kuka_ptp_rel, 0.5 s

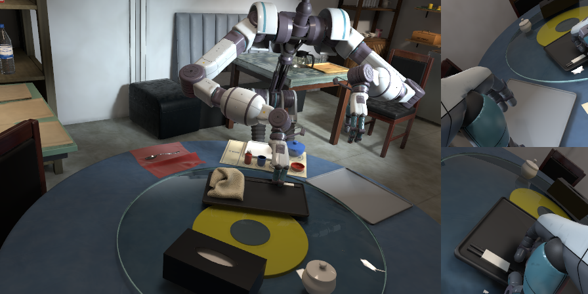R joints 73 48 -70 102 27 -71 73, 753 -234 39, 0 0 -100, 97 -26 0, 10, tips 24 37 133, 26 79 135, 9 54 93. L joints 70 45 -55 128 36 -87 54, 622 99 206, 1 -1 -100, -98 20 -1, 77, tips 21 -9 153, 30 -106 155, 6 -106 155. Torso joints 484. Base. Camera 1977 -734 794, -88 19 -43, 16 98 9

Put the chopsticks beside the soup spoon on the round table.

R: PTP_REL {A1 -0.15, A2 -0.16, A3 0.02, A4 -0.39, A5 -0.13, A6 0.26, A7 -0.08}
R: GRIP(9.2)
R: SET_thumb({thumb_x 0.1, thumb_y 0.4, thumb_z 1.0})
L: PTP_REL {A1 0.02, A2 -0.03, A3 0.00, A4 -0.07, A5 0.02, A6 0.01, A7 -0.03}
L: GRIP(77.5)
